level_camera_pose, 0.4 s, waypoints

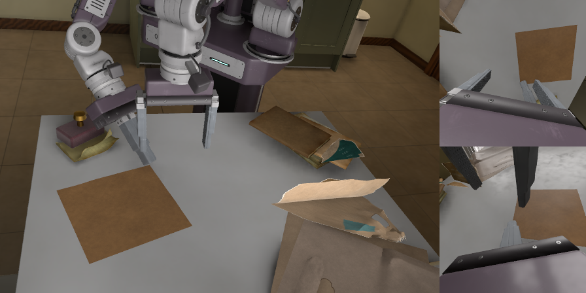R -67 523 616, 59 67 -45, -61 0 -79, 0. L -14 454 591, 4 100 1, -97 4 -22, 110. Camera 559, 10 61 79, 99 -16 0
R483631404559567455439500421000 L496614398504600501403504478110

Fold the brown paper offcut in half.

R483633405559568456439501421000 L496613398504600501403504478110
